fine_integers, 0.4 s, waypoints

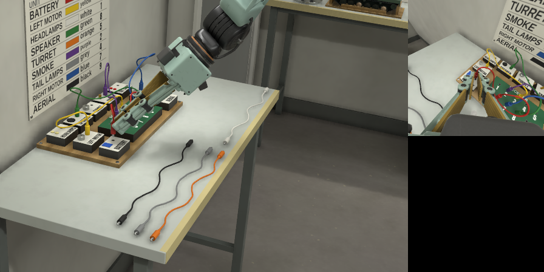R 943 -171 865, 58 41 -70, 57 -82 0, 11. Camera 310 1178 1577, 27 -86 -44, -94 -34 8
94286,-17080,86511,-25778,-8143,-10787,1060

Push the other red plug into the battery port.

94283,-17081,85074,-25797,-8090,-10657,0
